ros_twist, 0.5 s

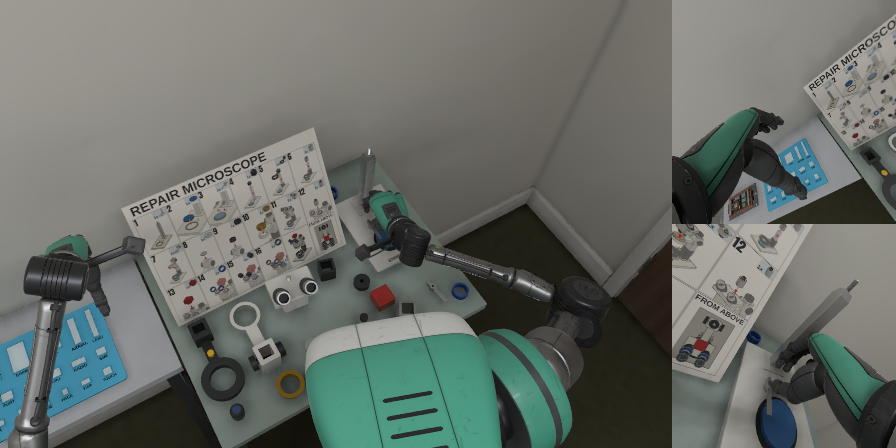R 590 -286 53, 42 -8 -91, 89 -16 43, 18, tips 15 30 124, 24 63 126, 6 64 125, -10 40 66, -22 39 59. L 540 296 341, 0 0 -100, -100 0 0, 96, tips 15 12 123, 21 -106 124, 4 -106 125, -13 -107 122, -28 -104 102. Base. Camera -44 184 1229, 47 -27 -84, -48 -88 2

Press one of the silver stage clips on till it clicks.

right_twist: {linear: {x: 0.000, y: 0.002, z: -0.021}, angular: {x: 0.01, y: 0.02, z: -0.02}}
right_gripper: {position: 0.019}
right_thumb: {thumb_x: 0.002, thumb_y: 0.000, thumb_z: 0.000}
right_index: {index_x: 0.000, index_y: 0.000, index_z: 0.000}
right_middle: {middle_x: 0.000, middle_y: 0.000, middle_z: 0.000}
right_ring: {ring_x: 0.000, ring_y: 0.000, ring_z: 0.000}
right_little: {little_x: 0.000, little_y: 0.000, little_z: 0.000}
left_twist: {linear: {x: 0.000, y: 0.000, z: 0.000}, angular: {x: 0.00, y: 0.00, z: 0.00}}
left_gripper: {position: 0.096}
left_thumb: {thumb_x: 0.000, thumb_y: 0.000, thumb_z: 0.000}
left_index: {index_x: 0.000, index_y: 0.000, index_z: 0.000}
left_middle: {middle_x: 0.000, middle_y: 0.000, middle_z: 0.000}
left_ring: {ring_x: 0.000, ring_y: 0.000, ring_z: 0.000}
left_little: {little_x: 0.000, little_y: 0.000, little_z: 0.000}
cmd_vel: {linear: {x: 0.000, y: 0.000}, angular: {z: 0.000}}
